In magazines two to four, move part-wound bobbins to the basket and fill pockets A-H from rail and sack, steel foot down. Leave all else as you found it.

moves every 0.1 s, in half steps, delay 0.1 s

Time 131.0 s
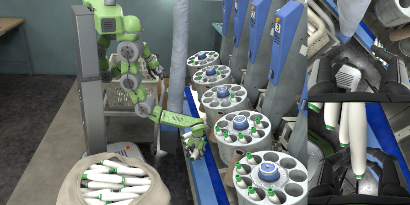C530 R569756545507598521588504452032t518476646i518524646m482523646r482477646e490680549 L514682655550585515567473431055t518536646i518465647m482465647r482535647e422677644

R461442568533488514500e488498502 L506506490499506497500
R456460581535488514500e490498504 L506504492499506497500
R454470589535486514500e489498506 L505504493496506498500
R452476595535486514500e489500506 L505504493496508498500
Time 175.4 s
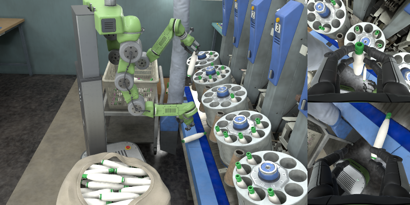C530 R557741596503584555569538438052t518466646i518534646m482535646r482467646e479681554 L573630662562570535561485423012t518514645i518487644m482481646r482519646e486646642

R503538508472518495500 L543438548525480491500
R508534508470518494500 L547448543528480490500
R511530509471518492500 L550460540529480488500
R517528507472518495500 L552474537529480488500
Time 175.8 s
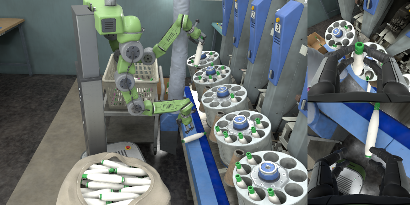C530 R559749598513593534561520423052t518466646i518534646m482535646r482467646e478681554 L584618673559557557572495431012t518514645i518487644m482481646r482519646e495639640

R526526506471516497500 L554486533529482488500
R538522507470516500500 L556500532529484486500
R543516505473514502500 L555510529527484487500
R527506503484508502500 L534510516516492492500
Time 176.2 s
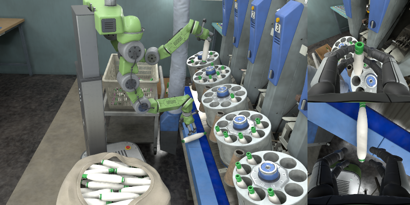C530 R567755598515598511551502414052t518466646i518534646m482535646r482467646e488680560 L596617681553539575581502442012t518514645i518487644m482481646r482519646e501638639

R506500500 L510504502507498494500
hold
hold
L497500501500502500500
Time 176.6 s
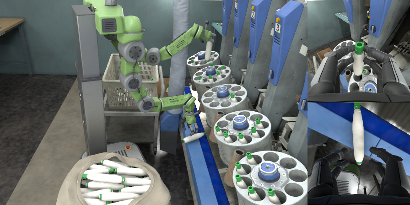C530 R568755598515598509550500414052t518466646i518534646m482535646r482467646e490679561 L598617681553535577582502442012t518514645i518487644m482481646r482519646e501639638

L499502502
R504518502 L498522504
R509552504500498500500 L498556506
R510568506 L500578506
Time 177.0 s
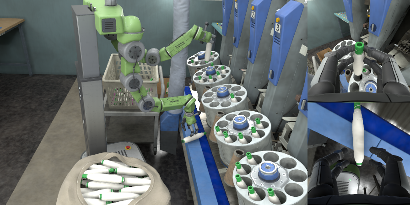C530 R569760598514599509551500414052t518466646i518534646m482535646r482467646e492679562 L598623682554536576581502442012t518514645i518487644m482481646r482519646e499643639

R508560506 L500578506
R505548504 L491570507500500496500
R503536503 L477566508498502484500
R501522503 L468566509497502475500
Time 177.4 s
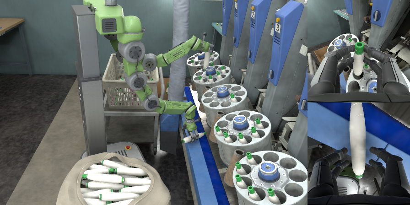C530 R571772599514599509551500414052t518466646i518534646m482535646r482467646e498678565 L597640683556533576581497441012t518515645i518487644m482481646r482519646e492653640

L468568509495502470500
R498500499 L475572509495502470500
L486572507496502472500
L498564504498502480500
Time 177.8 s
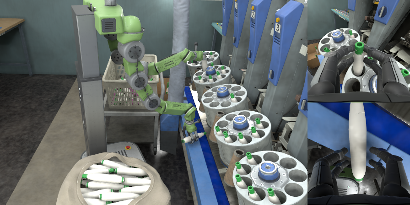C530 R571773599515599509551500414052t518466646i518534646m482535646r482467646e498678565 L592655685563523574577478441012t518515645i518487644m482481646r482519646e479666642

L508552501498500488500
L508534501
L503512499
hold
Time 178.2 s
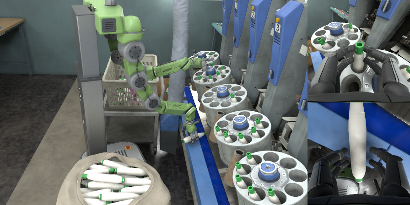C530 R571773599515599509551500414052t518466646i518534646m482535646r482467646e498678565 L594663685564520574576473441012t518515645i518487644m482481646r482519646e478668642

hold
hold
Rt500505500i500495500m500495500r500505500 Lt500495498i500507497m500511496r500489496
Rt500511500i500489500m500489500r500510500 Lt500501500i500501500m500501500r500499500
Rt500511500i500488500m500488500r500511500 Li500499500m500499500r500501500
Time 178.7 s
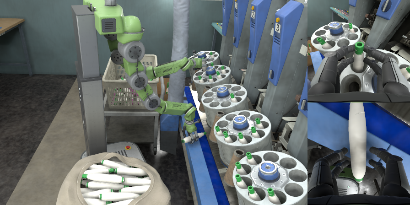C530 R571773599515599509551500414048t518468646i518532646m482533647r482468646e498678565 L593663685564520574576474441012t518515645i518487644m482481646r482520646e478668642

Rt500511500i500488500m500488500r500511501 Lt500501500i500499500m500499500r500501500
Rt500502499i500497499m500497499r500502499 Lt500502500i500498500m500498500r500502500
Rt500509496i500487495m500488495r500512496 Lt500502500i500498500m500498500r500502500
Rt500516494i500477491m500478491r500521491 Lt500507501i500492501m500495500r500505500
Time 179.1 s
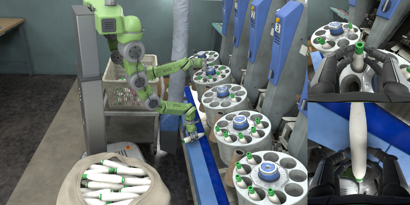C530 R571773599515598509551500414035t518475647i518526647m482525647r482475647e498678565 L593663685564520574576474441017t518517645i518485645m482478646r482522646e478668642

Rt500517494i500475491m500477491r500523491 Lt500507501i500491501r500503500
Ri500477492 Lt500506501i500492501m500498500
Li500495501r500501501
hold
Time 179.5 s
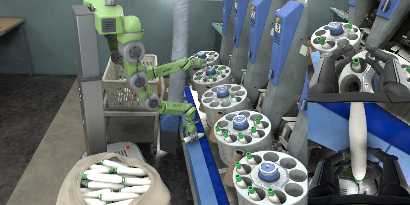C530 R571773599515598509551500414033t518476646i518524646m482523645r482476645e498678565 L593663685564520574576473441031t518524646i518477646m482474646r482525646e478668642

Lt500501500
Lm500500501
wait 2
R494472500 L489474500t500506501i500494501m500494500r500506500
R487446499 L481450499t500509501i500490501m500491500r500509500
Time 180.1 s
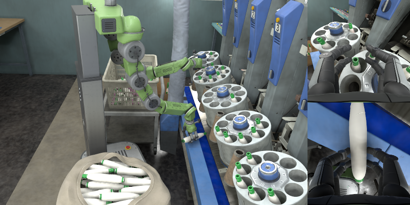C530 R571771600515598509551500414033t518476646i518524646m482523645r482476645e497679564 L593661685564520574576473441037t518527646i518474647m482474647r482526647e478668642

R483436499 L480440490498504504500i500491500
R482436501501498498500 L482442480494506508500t500505500
R475434509512496496500 L484454470490510513500
R466434519526492495500 L484474461489514517500
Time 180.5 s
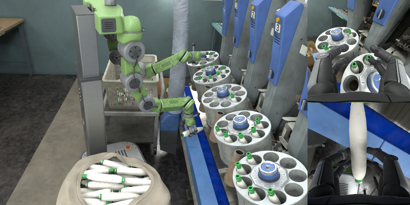C530 R567757601516598513552503415033t518476646i518524646m482523645r482476645e488680560 L589650681567527569575476438054t518535647i518465647m482466647r482534647e478666642

R467442528532488496500 L478488459487514516500
R473452534535486499500 L472500458488514514500
R477460536533486503500 L469510459488516514500
R478464538533486505500 L468516463487516516500
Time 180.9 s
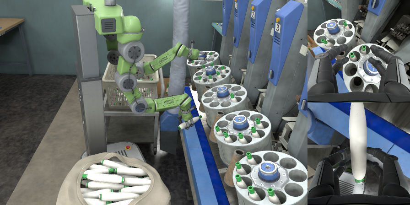C530 R560746608515591538560522423033t518476646i518524646m482523645r482476645e480680556 L584650671570541558570478432055t518535647i518465647m482466647r482535647e475665641

R478466538533484505500 L464518466487514516500
R476466538534484506500 L462520467487514516500
R475464535532484507500 L458520470487516516500
R473464534532482507500 L455520473488516514500
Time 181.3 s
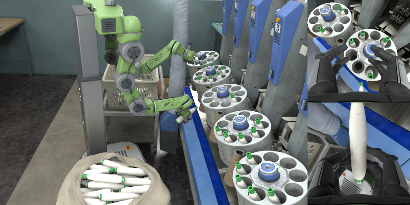C530 R555738617506579561567542439033t518476646i518524646m482523645r482476645e479680555 L576655663570555545564480426055t518535647i518465647m482466647r482535647e469665641

R474464532533482505500t500517494m500479493 L453524476488516514500
R472464532533482505500 L455526479485516515500
R471464529533482505500 L452524480485516515500
R471464527531482504500 L449524481487516516500
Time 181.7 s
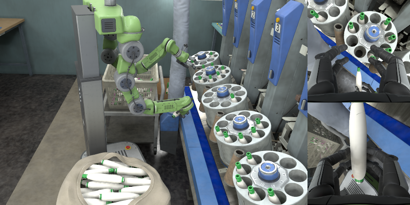C530 R549729625494562578573557461033t518476646i518524646m482524645r482476645e479680555 L566661657569566530556478420055t518535647i518465647m482466647r482535647e462667643

R470462526531482504500 L449524483487514516500
R467460523532482502500 L450524486488514514500
R467460521532482502500 L448524485488516514500
R468460519531482504500 L445524486487516516500
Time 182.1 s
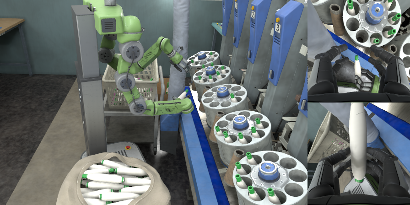C530 R542720631481542589575564485033t518476646i518524646m482524645r482477645e480680555 L554667654563576516549477416055t518535647i518465647m482466647r482535647e455668644

R467458517531480504500 L445526486485516515500
R467456517532480502500 L446526484485516515500
R466456514532480502500 L446526484488516514500
R469458513529482503500 L450524486488514514500
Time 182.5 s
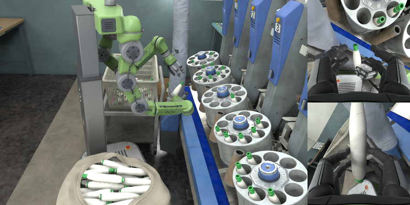C530 R534710634467520592574566512033t518476646i518524646m482524645r482477645e483680556 L542673650555583500541473413055t518535647i518465647m482466647r482535647e447668645

R480474507519488501500 L469514491492508510500
L488504497
hold
hold
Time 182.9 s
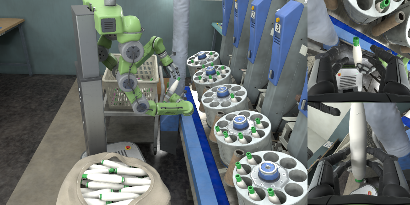C530 R532707635462512592573565521033t518476646i518524646m482524645r482477645e484680556 L538675649552585495539471413055t518535647i518465647m482466647r482535647e444668646

hold
hold
L498500499
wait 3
B500500497
B500501487
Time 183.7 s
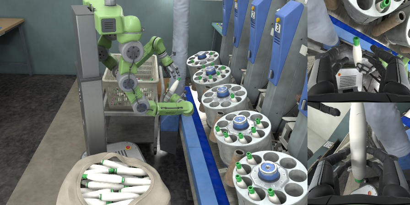C530 R532707635463513592573565521033t518476646i518524646m482524645r482477645e484680556 L538675648552586495539471413055t518535647i518465647m482466647r482535647e445668645

B499501472
B499501458
R498498499 B498502447
B498503438
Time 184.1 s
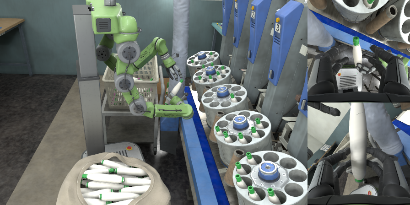C530 R536707624474513596575565512033t518476646i518524646m482524645r482477645e479680551 L543675636551586489528471408055t518535647i518465647m482466647r482535647e450668645

B498502431
B499502428
B498503429
B498503433
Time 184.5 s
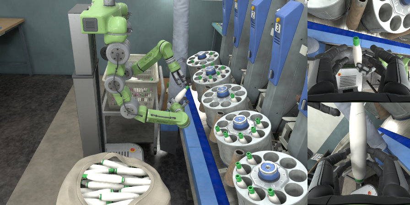C530 R539707602495512599576565496033t518476646i518524646m482524645r482477645e468680544 L549675613547586478508472404055t518535647i518465647m482466647r482535647e460668641

B498502439
B499502448
B499501460
Ri500477491m500480494 L500500500 B499501474
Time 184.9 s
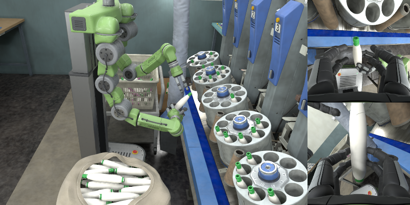C530 R539707586511512599574565483033t518476646i518524646m482524645r482477645e459680540 L550675595543586471493471404055t518535647i518465647m482466647r482535647e467668637

B500500488
hold
hold
hold
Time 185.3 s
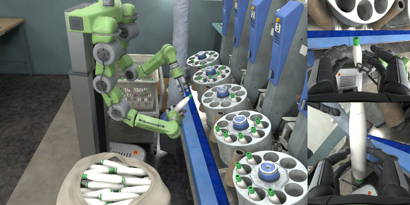C530 R539707584513513598574565482033t518476646i518524646m482524646r482477645e458680539 L551675592542586470491471405055t518535647i518465647m482466647r482535647e468668636

hold
hold
R498490499e500492500 L497490501e500492500
R498476499e500478500 L498476499e500478500
R499466502e502464501 L500466500e500466500
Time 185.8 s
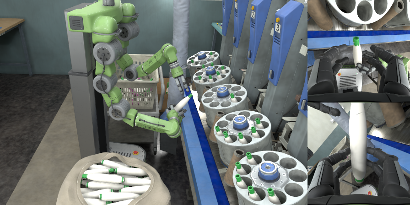C530 R539704584513512598574565482033t518476646i518524646m482524646r482477645e457678539 L551672592542586470491471405055t518535647i518465647m482466647r482535647e468666636

R499464502e502462501 L497464501e500464500
R498474499e502474501 L497474501e500474500
hold
hold
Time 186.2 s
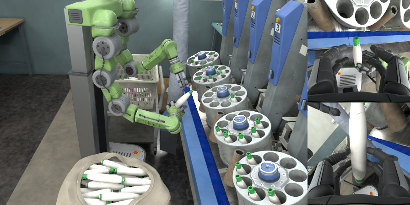C530 R539699584513513598574565482033t518476646i518524646m482524646r482477645e458672539 L550667592542586470491471405055t518535647i518465647m482466647r482535647e468660636

R499498502
hold
hold
L508520497498498499500t500496500i500504500m500504500r500496500
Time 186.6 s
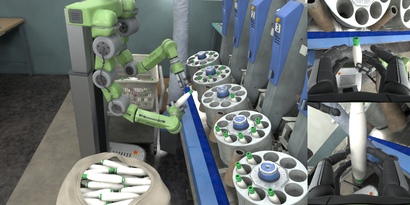C530 R539699584513513598574565482033t518476646i518524646m482524646r482477645e458673539 L551667592542586470491471405055t518535647i518465647m482466647r482535647e468660636

L520544493497494501500t500490500i500510500m500510500r500490500
L525554491497492501500t500487500i500512500m500513500r500487500
L523550492497494501500t500487500i500512500m500513500r500487500
L510530496497496501500t500487500i500512500m500513500r500487500
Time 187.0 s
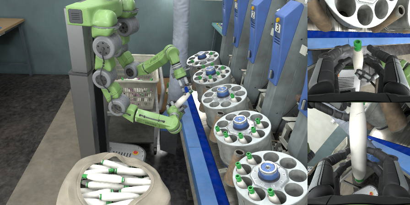C530 R539699584513513598574565482033t518476646i518524646m482524646r482477645e458673539 L556678590543586471495470405031t518523647i518476647m482477647r482523647e469664636

Lt500494500i500510500m500506500r500494500
Lt500495499i500505499m500501499r500499499
Lt500497499i500503499m500507498r500493498
L500500500t500491497i500510496m500516495r500484495
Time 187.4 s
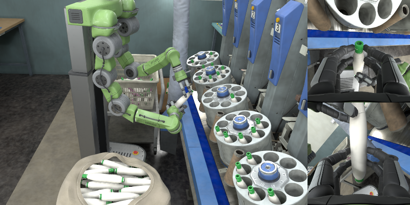C530 R539699584513513598573565482033t518476646i518525646m482524646r482477645e458673539 L556679590543585470496469405016t518516647i518484646m482479647r482521647e468664636

Lt500486495i500518493m500524491r500477491
Lt500484493i500521490m500528488r500474488
Lt500486494i500519492m500526489r500475490
Rt500509497i500487496m500489497r500511496 Lt500488495i500516493m500523491r500478491
Rt500501500i500499500m500499500r500500501 Lt500489495i500515494m500522492r500479492
Rt500499500i500501500m500501500r500499500 Lt500490495i500514494m500521492r500480492
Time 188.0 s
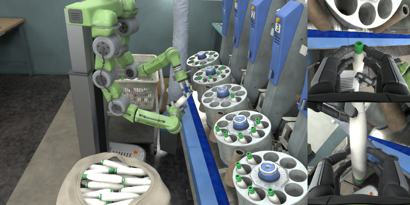C530 R539699584513513598574565482035t518475646i518526646m482525646r482476646e458673539 L556679590543585470496469405012t518513646i518485646m482480647r482519647e469664636

Rt500498500i500501500m500501500r500498500
Rt500498500i500501500m500501500r500498500 Lr500481493
Rt500497500i500502500m500502500r500497500 Lt500489495i500516493m500523491r500479491
Rt500491500i500508500m500509500r500491500 Lt500487495i500517493m500525490r500477491
Rt500491500i500511500m500512500r500490500 Lt500487494i500518492m500526489r500476490
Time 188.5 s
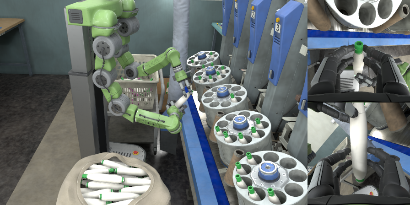C530 R539699584513513598574565482043t518471646i518530646m482529646r482472646e458673539 L556679590543586470496469405012t518514646i518486646m482480647r482519647e469664636

Rt500493500i500509500
Ri500504500m500504500r500495500 Lm500525489
Rt500498500r500497500
Rr500498501
Rr500499501
Ri500499500
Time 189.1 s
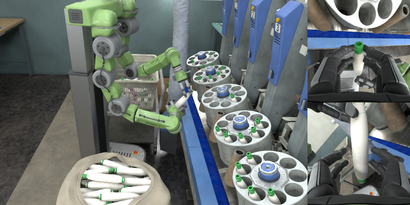C530 R539699584513512598574565482059t518463646i518538646m482538646r482463646e458673539 L556679590543585470496469405012t518513646i518486645m482481647r482519647e468664636

R497496477
R492492436498502499500
R488496413491508501500 L503492508503494497500
R490508414482516501500 L515482521512484492500
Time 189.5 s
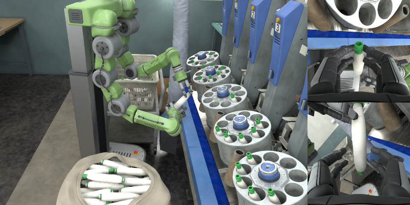C530 R537699572516515598573565478058t518463646i518537646m482538646r482463647e457672538 L557679591544585472497470405012t518513646i518486645m482481647r482519647e468664636

R492518419476522501500 L524476531516476487500
R494528420471522501500 L524472536517474485500
R495534418471522501500 L524470536519474486500
R493540417471522503500 L525470534519472486500
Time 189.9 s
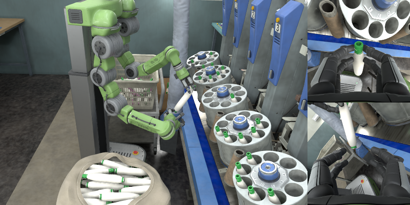C530 R536705554531534589567559454058t518463646i518537646m482538646r482463647e452672538 L563673599556583492513482403012t518513646i518486645m482481647r482519647e470663634

R490540414470520505500 L522466535519472486500
R485540411469518507500 L520462536519474486500
R481538410468518509500 L516458539518474488500
R476534410470518509500 L512454539516474487500
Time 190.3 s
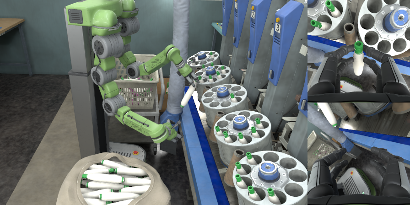C530 R534714534541553574556549433058t518463646i518537646m482538646r482463647e450672538 L568665607563576515532493405012t518513646i518486645m482481647r482519647e474660631

R471528408469516511500 L512450539517472485500
R464524409469514511500 L509450541519472486500
R459518410471514514500 L507448542518474488500
R454512412471514514500 L505444545516472487500
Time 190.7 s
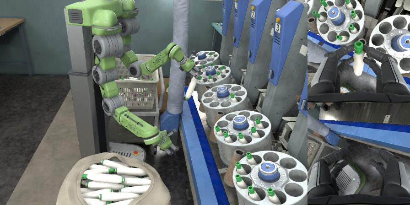C530 R526720513543571556544538418058t518463646i518537646m482538646r482463647e450672537 L570654617565566538550501413012t518513646i518486645m482481647r482519647e477657628

R449506414472512516500 L502444548516472487500
R444498416473512517500 L499442549518472488500
R440492419473512517500 L496438550517472490500
R436488424475510520500 L495434554516470492500
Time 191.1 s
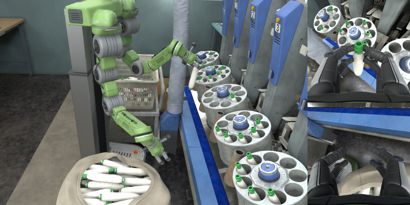C530 R514721494539584537532526409058t518463646i518537646m482538646r482463647e449671536 L571641628560554559567505426012t518513646i518486645m482481647r482519647e481652626

R432480429476510521500 L495434559516470492500
R429472432476512521500e500498494 L499438560516470493500
R426466437478512521500e501498492 L505448562514470493500
R427462442482512523500e503494488 L514456566513470488500
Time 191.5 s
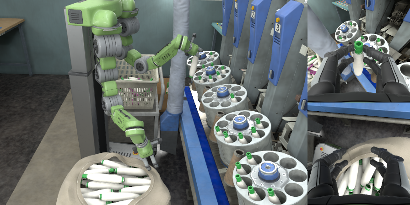C530 R499716479527594520521514403058t518463646i518537646m482538646r482463647e449670535 L571627642547543577583508445012t518513646i518486645m482481647r482519647e488647624

R426454448483512525500 L526468569514470486500
R426446454482514527500 L534480570514472486500
R428438464482516527500 L541492573513474484500
R431432474484516528500 L549504574514474482500
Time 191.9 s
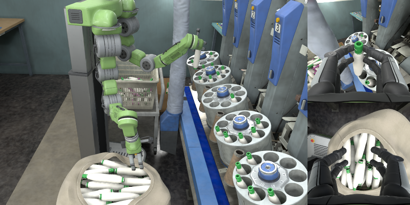C530 R484707469513599507510506401058t518463646i518537646m482538646r482463647e449668533 L577622655534532588593505463012t518513646i518486645m482481647r482519647e495645624

R449446483488512523500 L539510557511480485500
R477474493 L517506527
R494492500 L502500505
hold
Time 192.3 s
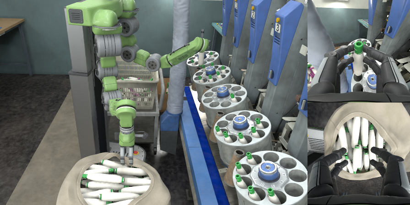C530 R476698466501600500503500400058t518463646i518537646m482538646r482463647e449663533 L583623665525524594597499474012t518513646i518486645m482481647r482519647e503645626

hold
hold
hold
L499502502
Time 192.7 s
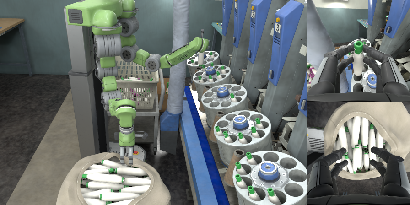C530 R475698466501600500503500400058t518463646i518537646m482538646r482463647e449663533 L583623665526524593596499474012t518513646i518486645m482481647r482519647e503645626

hold
hold
hold
R460514507499506502500 L500540511
R423532514499510502500e482512538 L501578518500498500500
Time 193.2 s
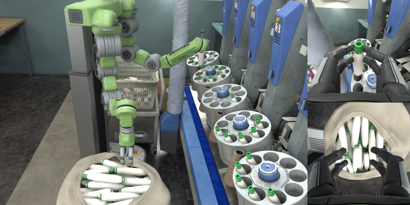C530 R475698466500600500503500400058t518463646i518537646m482538646r482463647e449663534 L583624665526524593596498474012t518513646i518486645m482481647r482519647e502647627

R420554515499510502500e482508544 L501586518
R437570511500510504500e489520537 L499580519500500496500e491516505
R456582506500510504500 L486574524493504484500
R472584504498508504500 L471570527487508473500
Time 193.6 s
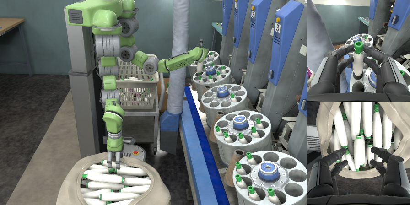C530 R459711469498600501494501400058t518463646i518537646m482538646r482463647e446668542 L584643669526524594597496475012t518513646i518486645m482481647r482519647e495653630

R484574502498506504500 L471572527483508469500t500488495m500526489
R493560501 L480580527484506470500
R497532501 L499582519488504476500
R499510502 L513582510493502486500
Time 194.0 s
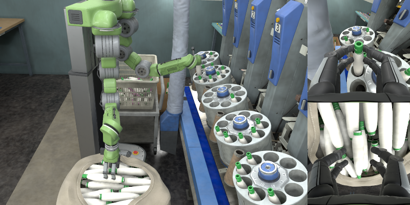C530 R456727469497600501491501400058t518463646i518537646m482538646r482463647e446671544 L579660675536528589592472471012t518513646i518486645m482481647r482519647e483662635

L517568505496502494500
L516550502
L508524501i500517493m500525489
hold
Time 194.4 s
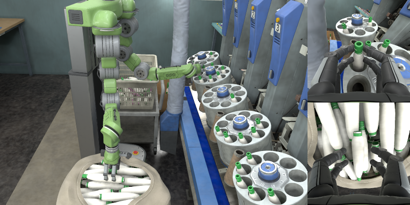C530 R456727469496600501491500400058t518463646i518537646m482538646r482463647e446671544 L583674676538529588590468471012t518513646i518486645m482481647r482519647e484664635

hold
hold
hold
hold
L500496500
